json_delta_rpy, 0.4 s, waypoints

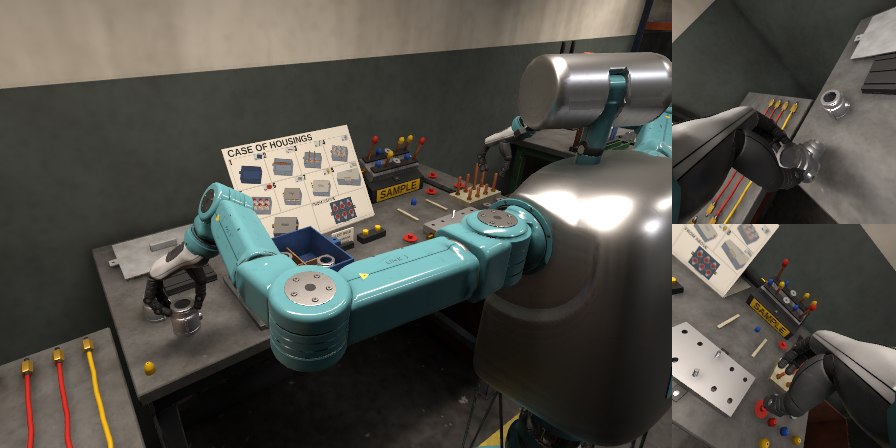R 475 -301 1032, -1 0 -100, 100 0 -1, 45, tips 15 16 124, 21 77 126, 4 76 125. L 437 622 977, 0 0 -100, -41 -91 0, 36, tips 15 -20 124, 21 -71 125, 3 -70 125. Base. Camera -224 725 1463, 73 -49 -47, -56 -83 0

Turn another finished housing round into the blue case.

{"right": {"position": {"x": 0.0, "y": 0.1, "z": -0.1}, "thumb": {"thumb_x": -0.4, "thumb_y": 0.3, "thumb_z": 0.0}, "index": {"index_x": 0.0, "index_y": 0.4, "index_z": 0.0}, "middle": {"middle_x": 0.0, "middle_y": 0.1, "middle_z": 0.0}}, "left": {"position": {"x": 8.1, "y": -45.4, "z": 30.8}, "rotation": {"roll": -0.1, "pitch": 0.4, "yaw": -28.9}, "grip": 0.22, "thumb": {"thumb_x": 2.1, "thumb_y": -23.7, "thumb_z": -6.0}, "index": {"index_x": -0.8, "index_y": 16.2, "index_z": -4.1}, "middle": {"middle_x": 0.8, "middle_y": 6.1, "middle_z": -1.7}}, "base": {"forward": 0.1, "left": 0.2, "turn_left": 0.0}}
